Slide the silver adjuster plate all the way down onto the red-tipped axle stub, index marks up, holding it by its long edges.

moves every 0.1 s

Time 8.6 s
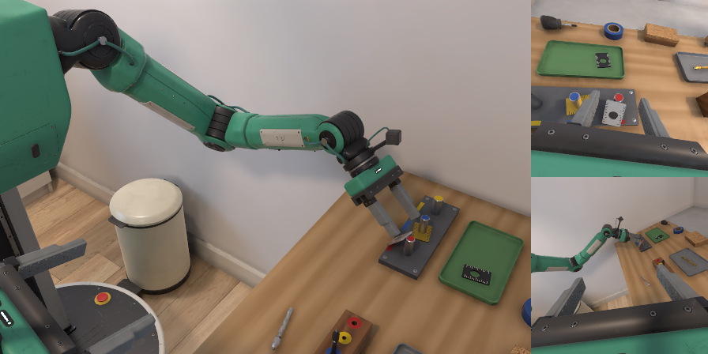C537 R461602341561527574571523433110e355645305 L568664430557558442429499429060e470664520

L495513507489504488500
L496513504489504489500
L498511502492503491500
L500508501494502494486
L500507499
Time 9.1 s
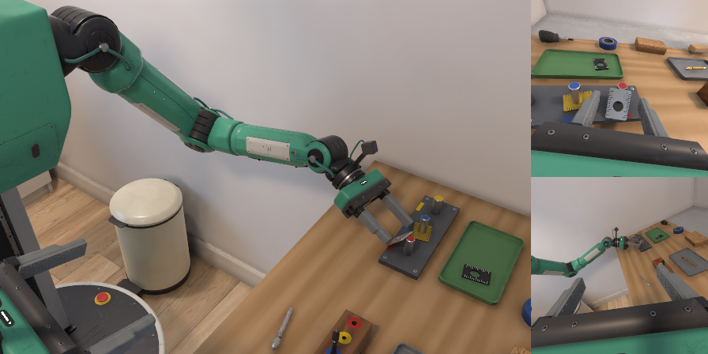C537 R462602341561527574571523433110e355645305 L567671432561537430425500434048e459668526

L501506498
hold
hold
hold
L499499500500500500495
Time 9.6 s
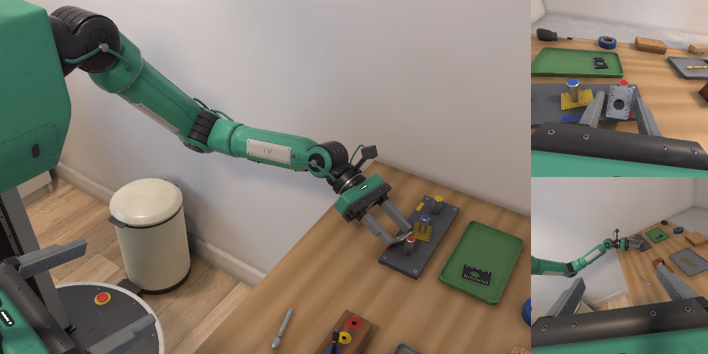C537 R462602341561527574571523433110e355645305 L567673432562536430425500434046e459669525

hold
L499499499
hold
L499499500500500499460
hold
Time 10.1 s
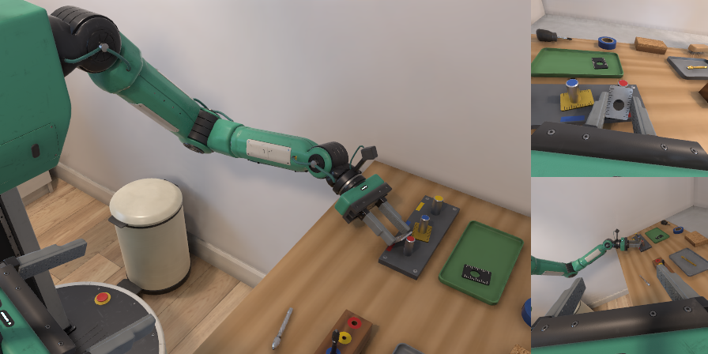C537 R462602341561527574571523433110e355645305 L567673432562536430425501434034e459669525

L499499500500500500500
hold
L498497501501500501500
L498494502503500502500
L498491501506500505500
L498489500509500508500
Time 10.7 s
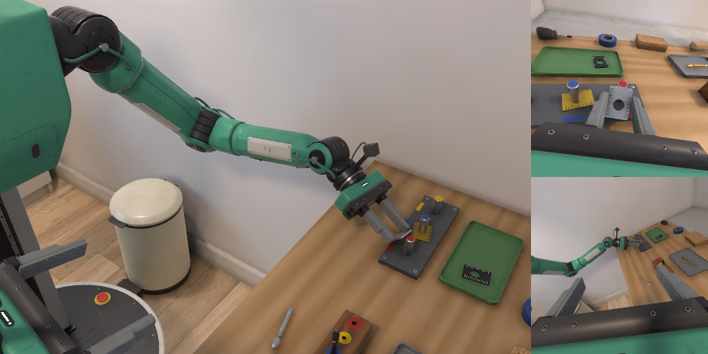C537 R462602341561527574571523433110e355645305 L567671432560541432425500434034e461667525

L500489499512500510500
L501489498513500512500
L501489497514500513500
L502490496514500512500e532481484
L503492495514500512500e531482479
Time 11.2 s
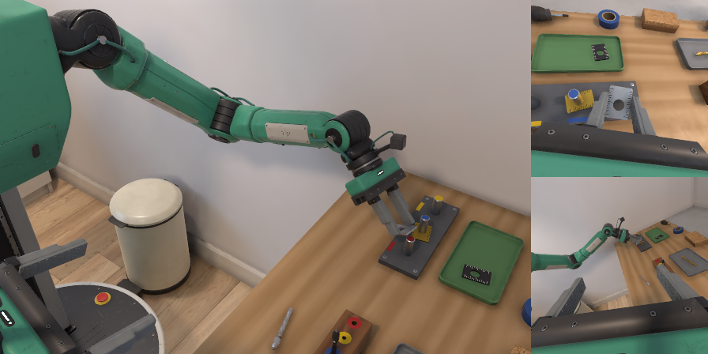C537 R462602341561527574571523433110e355645305 L568666431548569445425500434034e476658521

L503494494514500512500e531482476
L503496494514500512500
L504498493514500512500
L504499493513500512500
L503501494512500511500
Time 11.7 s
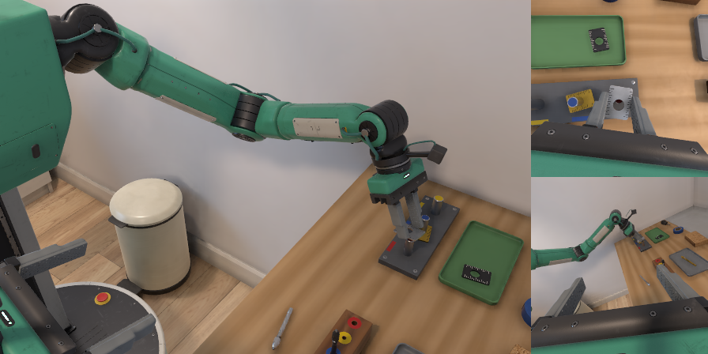C537 R462602341561527574571523433110e355645305 L571665428531588465425500434034e492648507

L502501495510500509500
L501501497507500506500
L500501498504500503500
hold
hold
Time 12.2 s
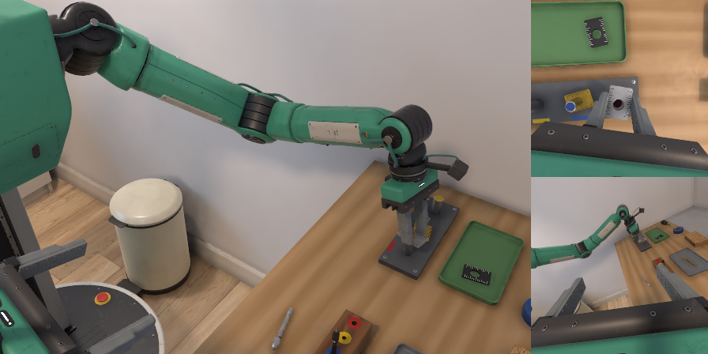C537 R462602341561527574571523433110e355645305 L572666426519595478425500434034e497644499

hold
L499501501
L499504501
L499505501
L499505500
L499507500
